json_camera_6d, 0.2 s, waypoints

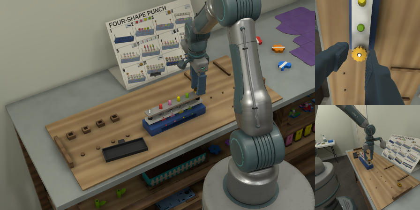R 151 -75 1714, 4 76 64, -32 -60 73, 37. Base. Camera 1174, -4 -76 -65
{"arm": {"position": [0.151, -0.075, 1.714], "rotation": [-0.947, 0.234, -0.220, -0.319, -0.601, 0.733], "gripper": 0.037}, "base": [0.000, 0.000, 0.000]}

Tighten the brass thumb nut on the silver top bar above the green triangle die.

{"arm": {"position": [0.141, -0.068, 1.706], "rotation": [-0.352, 0.614, -0.707, -0.935, -0.197, 0.295], "gripper": 0.037}, "base": [0.001, 0.000, 0.000]}
